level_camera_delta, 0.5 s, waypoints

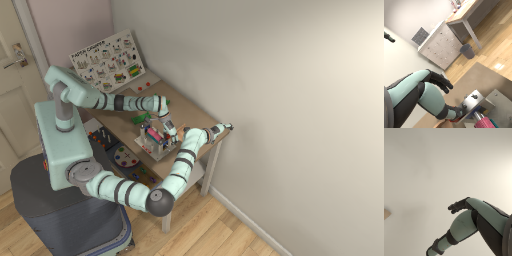R 224 1050 812, 39 88 28, 71 -48 51, 81, tips 13 -10 103, 18 89 104, 3 90 105. L 4 1239 909, 0 100 0, -74 0 68, 41, tips 12 -8 104, 20 -61 106, 6 -61 105. Base. Camera 1363, 7 78 62, 100 -9 0

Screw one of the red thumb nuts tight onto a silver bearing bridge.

R501500500500500500500i500500500 L491501526500501500475t483475494i500500500m500500500 B500500500
